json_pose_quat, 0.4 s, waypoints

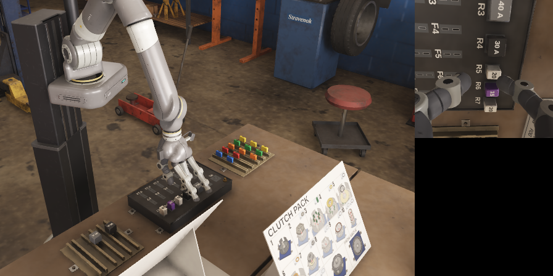R 493 -235 116, 6 -3 -100, 90 -44 7, 32, tips 0 -29 176, 30 119 162, 0 26 178, -30 120 161. Base. Camera 878 -1317 983, -21 83 -52, 97 26 2
{"arm": {"position": [0.493, -0.235, 0.116], "rotation": [0.029, 0.849, 0.528, 0.018], "gripper": 0.032, "thumb": [0.000, -0.029, 0.176], "index": [0.030, 0.119, 0.162], "middle": [0.000, 0.026, 0.178], "ring": [-0.030, 0.120, 0.161]}, "base": [0.000, 0.000, 0.000]}

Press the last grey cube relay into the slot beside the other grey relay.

{"arm": {"position": [0.405, -0.347, 0.116], "rotation": [0.028, 0.849, 0.528, 0.017], "gripper": 0.033, "index": [0.030, 0.124, 0.158], "middle": [0.000, 0.027, 0.178], "ring": [-0.030, 0.124, 0.157]}}
